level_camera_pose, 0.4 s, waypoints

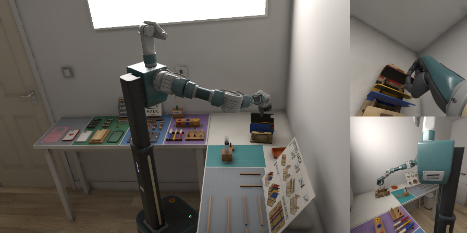R 459 973 1776, 5 99 11, 38 -12 92, 0, tips 18 37 106, 19 50 107, 7 45 63, -10 43 56, -22 42 51. Base. Camera 1115, -5 46 89, 99 11 0
R615743694505599511538488592000t500500500i500500500m500500500r500500500l500500500 B500500500

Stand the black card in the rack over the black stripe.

R615744694505599511538488592000t502514492i503488491l501499501
